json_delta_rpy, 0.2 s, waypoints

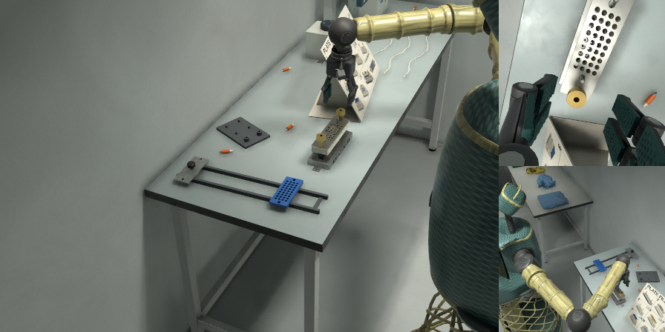R 617 -477 167, 3 -5 -100, 100 8 3, 66. Base. Camera 14 1145 1140, 41 -70 -58, -88 -47 -5

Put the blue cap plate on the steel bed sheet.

{"arm": {"position": {"x": 0.8, "y": 13.2, "z": 6.5}, "rotation": {"roll": -2.4, "pitch": -1.5, "yaw": 8.5}}, "base": {"forward": -0.1, "left": 0.0, "turn_left": 0.0}}
